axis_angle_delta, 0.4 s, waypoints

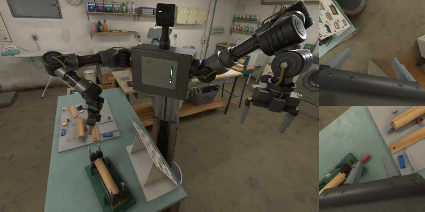R 375 -346 1012, 16 -21 -96, -87 -50 -4, 54. L 427 485 1357, 0 0 -100, 0 100 0, 110. Base. Camera 946 292 1668, -81 -28 -52, -35 94 5

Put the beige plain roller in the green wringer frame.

right position: -6.1 -10.3 -3.6; rotation: 0.23 0.02 -0.97 25.7
left position: -0.1 0.0 0.0
base: 0.0 0.0 0.0
